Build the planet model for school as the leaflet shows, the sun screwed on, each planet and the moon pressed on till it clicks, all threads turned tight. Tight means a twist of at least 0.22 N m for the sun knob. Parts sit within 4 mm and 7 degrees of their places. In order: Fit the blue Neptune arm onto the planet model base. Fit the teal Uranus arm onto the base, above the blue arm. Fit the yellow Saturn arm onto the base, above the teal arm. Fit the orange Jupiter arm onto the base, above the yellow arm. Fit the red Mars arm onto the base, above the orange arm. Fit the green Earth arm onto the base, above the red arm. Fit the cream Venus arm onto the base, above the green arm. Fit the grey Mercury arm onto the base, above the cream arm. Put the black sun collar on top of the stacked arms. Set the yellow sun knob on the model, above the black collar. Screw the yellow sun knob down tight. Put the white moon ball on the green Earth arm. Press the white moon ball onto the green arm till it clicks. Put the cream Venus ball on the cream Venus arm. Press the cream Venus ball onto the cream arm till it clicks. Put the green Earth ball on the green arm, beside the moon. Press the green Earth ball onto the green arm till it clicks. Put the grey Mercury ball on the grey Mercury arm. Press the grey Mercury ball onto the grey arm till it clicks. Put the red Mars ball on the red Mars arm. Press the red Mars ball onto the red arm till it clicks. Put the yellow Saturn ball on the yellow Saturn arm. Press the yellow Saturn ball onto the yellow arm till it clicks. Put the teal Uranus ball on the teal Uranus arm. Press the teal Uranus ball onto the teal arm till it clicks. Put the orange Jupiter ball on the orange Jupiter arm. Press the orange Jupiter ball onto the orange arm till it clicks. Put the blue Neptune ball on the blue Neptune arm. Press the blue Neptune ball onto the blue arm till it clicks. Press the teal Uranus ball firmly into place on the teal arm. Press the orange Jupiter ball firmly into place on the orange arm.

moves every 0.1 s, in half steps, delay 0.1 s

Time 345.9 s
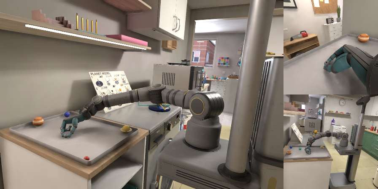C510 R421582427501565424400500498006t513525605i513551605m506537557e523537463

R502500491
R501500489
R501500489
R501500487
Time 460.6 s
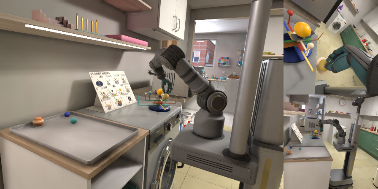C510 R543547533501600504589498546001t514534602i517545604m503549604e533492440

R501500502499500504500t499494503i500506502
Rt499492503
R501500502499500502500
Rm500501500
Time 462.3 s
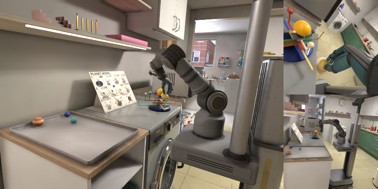C510 R544548533499600503589500546014t513525604i518551606m504552605e534492441

Rt500504499i500497499m499499500
Rt501507498i500494498m500497498
hold
R501512502
R503512503
R505512503
hold
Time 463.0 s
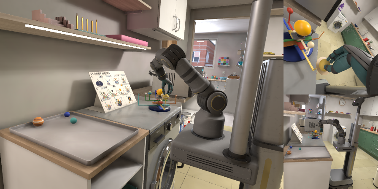C510 R544548533498600503589500546014t513526604i518551605m504553605e534492441

hold
Rt501507499
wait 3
R499504502
R499496502t501504499i500498499m500499499
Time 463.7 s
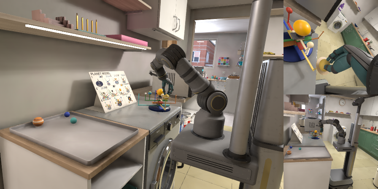C510 R544548533498600503589500546014t512526604i518551605m504553605e534492441

R499486502t500501500i500501500m500501500
R499476502t500497500i500505500m500503500
R495470503500498500500t500494501i500507501m500505501
R484466502500494500500t500496500i500504500m500502500
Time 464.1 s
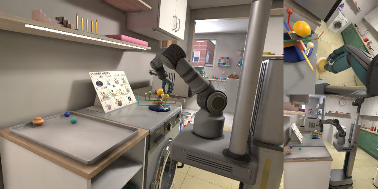C510 R544546534498600503589500546016t513525604i518553605m504555605e535491441

R459458500501486502500t500492500i500507500m500506500
R431452495502476501500t500498500i500502500m500502500
R396452482505464503500t500493500i500507500m500507500
R368458470507454504500t500491500i500509500m500509500
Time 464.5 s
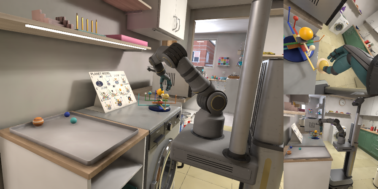C510 R537540533498600503585500553027t512519604i518559605m504559605e536490439

R349472453506446507500
R340486441506440509500
R342494432506438509500
R348498424506436509500
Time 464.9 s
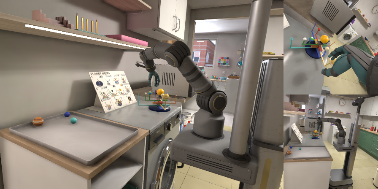C510 R514535526493600506566500575044t512511604i518568605m503568605e538489431

R357500420505436511500
R364500416503436512500
R374500415503436512500
R381500415503436512500
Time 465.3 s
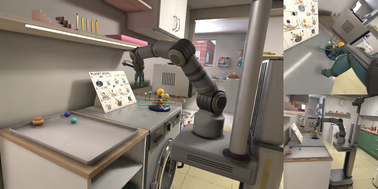C510 R491535513486599505536500593045t512511604i518568605m503568605e541487425

R380500420501436512500
R375498423501436512500
R365498428499436511500
R358500432499436511500
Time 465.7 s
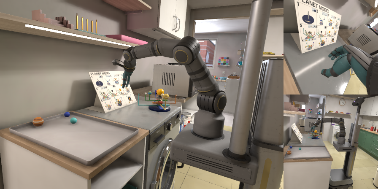C510 R471535500479598500501500600045t512511604i518568605m503568605e543486425

R355504435497436511500
R356512438497438511500
R363530443495440512500
R372550446495444512500
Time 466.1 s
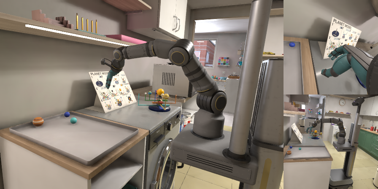C510 R448536489476597491467500594045t512511604i518568605m503568605e537490430

R382578450494450510500
R391598454494454510500
R398614458494456508500
R406620463494460508500
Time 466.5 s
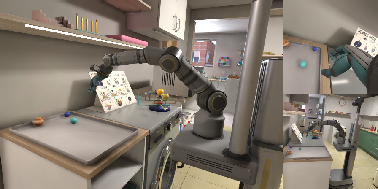C510 R429548480476595482442501582045t512511604i518568605m503568605e528499437

R420614469496466507500
R438602477495474505500
R461578485497482505500
R478554493497490503500
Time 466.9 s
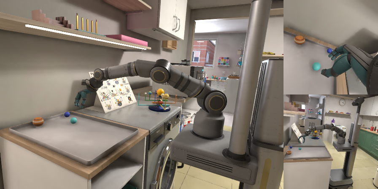C510 R416565474477594476428500570045t512511604i518568605m503568605e521512444

R491532498
R497516503
hold
R501502502
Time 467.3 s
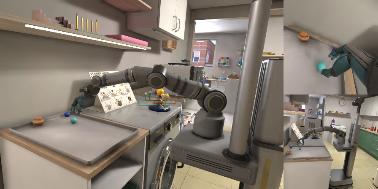C510 R414570474477594474426500567045t512511604i518568605m503568605e520515445

hold
hold
hold
R500506500
R498514499
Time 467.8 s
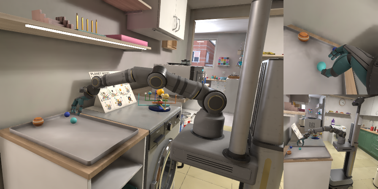C510 R414571474477594474426500567045t512511604i518568605m503568605e520515445

R495528497
R492540494502500499500t500502500i500498500m500498500
R492544492t501505500i500497500m500499500
R492544492t500501500i500498500m500499500
